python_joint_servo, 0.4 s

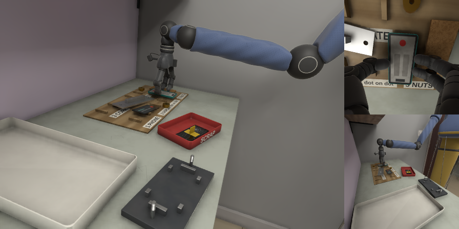R joints 27 15 21 69 17 -99 75, 805 -635 27, 1 -1 -100, -45 -89 0, 48, tips 0 -36 161, 15 34 161, -15 34 161. Torso joints 930. Base. Camera 919 308 318, -16 -91 -39, -99 13 11
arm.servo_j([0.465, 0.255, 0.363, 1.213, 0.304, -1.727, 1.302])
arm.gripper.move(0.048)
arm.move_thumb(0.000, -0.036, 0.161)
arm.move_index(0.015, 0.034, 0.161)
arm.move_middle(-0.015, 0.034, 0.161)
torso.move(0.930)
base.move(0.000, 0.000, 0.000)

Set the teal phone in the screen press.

arm.servo_j([0.448, 0.239, 0.320, 1.333, 0.252, -1.825, 1.228])
arm.gripper.move(0.033)
arm.move_thumb(0.000, -0.023, 0.156)
arm.move_index(0.015, 0.023, 0.156)
arm.move_middle(-0.015, 0.023, 0.156)
